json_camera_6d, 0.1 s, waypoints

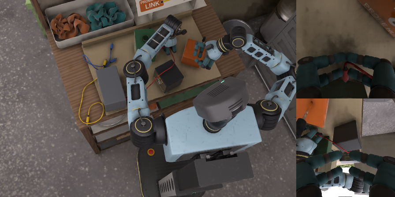R 213 -176 1359, -68 33 65, 16 94 -31, 11, tips 19 -14 109, 19 14 109, -19 14 109, -19 -14 109. L 96 -265 1566, -6 32 94, 35 89 -28, 0, tips 19 6 108, 19 -6 108, -19 -12 108, -19 11 109. Base. Camera 2285, 7 -33 -94
{"right": {"position": [0.213, -0.176, 1.359], "rotation": [0.711, 0.108, 0.695, 0.161, 0.937, -0.310], "gripper": 0.011, "thumb": [0.019, -0.014, 0.109], "index": [0.019, 0.014, 0.109], "middle": [-0.019, 0.014, 0.109], "ring": [-0.019, -0.014, 0.109]}, "left": {"position": [0.096, -0.265, 1.566], "rotation": [0.934, -0.313, 0.171, 0.351, 0.894, -0.280], "gripper": 0.000, "thumb": [0.019, 0.006, 0.108], "index": [0.019, -0.006, 0.108], "middle": [-0.019, -0.012, 0.108], "ring": [-0.019, 0.011, 0.109]}, "base": [0.000, 0.000, 0.000]}

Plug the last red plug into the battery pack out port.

{"right": {"position": [0.214, -0.175, 1.358], "rotation": [0.714, 0.107, 0.692, 0.162, 0.936, -0.312], "gripper": 0.011, "thumb": [0.019, -0.014, 0.109], "index": [0.019, 0.014, 0.109], "middle": [-0.019, 0.014, 0.109], "ring": [-0.019, -0.014, 0.109]}, "left": {"position": [0.097, -0.272, 1.545], "rotation": [0.931, -0.320, 0.174, 0.359, 0.889, -0.284], "gripper": 0.000, "thumb": [0.019, 0.004, 0.106], "index": [0.019, -0.003, 0.105], "middle": [-0.019, -0.007, 0.106], "ring": [-0.019, 0.006, 0.105]}, "base": [0.000, 0.000, 0.000]}
